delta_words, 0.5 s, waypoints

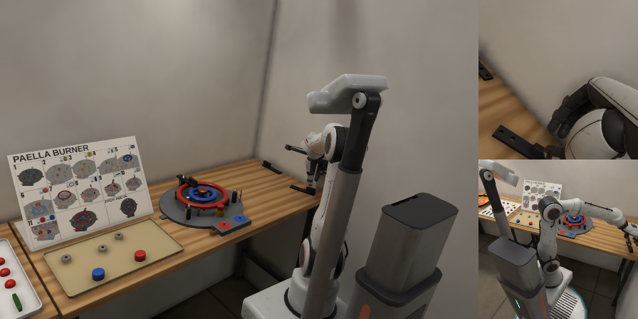R 419 685 1496, 10 98 18, 47 -20 86, 22, tips 21 45 177, 33 88 178, 9 88 178, -14 57 94, -31 55 85. Base. Camera 760, 5 39 92, 99 -12 0

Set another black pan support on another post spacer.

R down 26 near 2t500501500i500499500m500499500r500500500l501499500 B500500500
